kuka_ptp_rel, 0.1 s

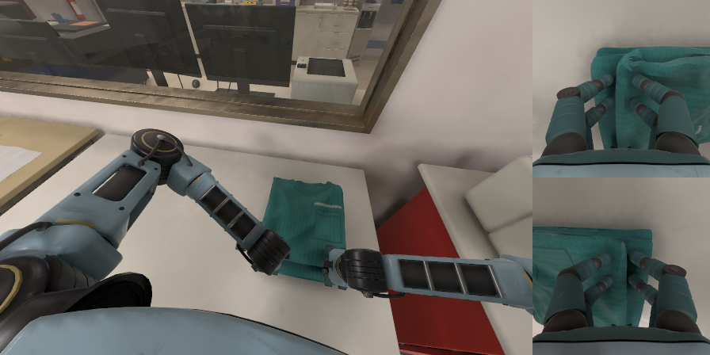R joints 76 49 -117 138 -141 75 96, 312 -136 75, 26 2 -97, -96 -7 -26, 23, tips 19 -20 130, 19 19 130, -19 18 130, -19 -19 131. L joints 82 22 -119 129 -132 78 121, 299 49 75, 26 2 -96, 96 6 27, 22, tips 19 20 131, 19 -19 131, -19 -18 131, -19 18 131. Torso joints 714. Base. Head 15 50. Camera 127 19 660, 62 17 -77, 26 -97 0

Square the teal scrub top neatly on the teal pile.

R: PTP_REL {A1 -0.01, A2 -0.10, A3 0.05, A4 -0.04, A5 0.03, A6 0.05, A7 0.04}
R: GRIP(0.0)
R: SET_thumb({thumb_x 0.0, thumb_y 11.0, thumb_z -6.5})
R: SET_index({index_x 0.0, index_y -14.3, index_z -11.5})
R: SET_middle({middle_x 0.0, middle_y -14.3, middle_z -12.0})
R: SET_ring({ring_x 0.0, ring_y 14.2, ring_z -12.0})
L: PTP_REL {A1 -0.02, A2 0.03, A3 -0.03, A4 -0.01, A5 -0.06, A6 -0.02, A7 -0.02}
L: GRIP(0.0)
L: SET_thumb({thumb_x 0.0, thumb_y -9.5, thumb_z -5.1})
L: SET_index({index_x 0.0, index_y 13.2, index_z -8.9})
L: SET_middle({middle_x 0.0, middle_y 13.2, middle_z -8.9})
L: SET_ring({ring_x 0.0, ring_y -13.5, ring_z -9.4})
